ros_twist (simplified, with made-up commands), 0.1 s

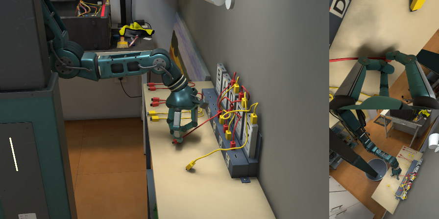R -16 -448 21, -27 5 -96, -7 99 7, 12, tips 0 15 120, 12 7 150, -13 7 150. Base. Camera -1049 -283 688, 87 -10 -48, -11 -99 0

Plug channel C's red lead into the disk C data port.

twist: {linear: {x: 0.000, y: -0.002, z: 0.024}, angular: {x: -0.13, y: -0.03, z: 0.00}}
gripper: {position: 0.000}
thumb: {thumb_x: 0.000, thumb_y: 0.000, thumb_z: 0.000}
index: {index_x: 0.000, index_y: 0.000, index_z: 0.000}
middle: {middle_x: 0.000, middle_y: 0.000, middle_z: 0.000}
cmd_vel: {linear: {x: 0.000, y: 0.000}, angular: {z: 0.00}}
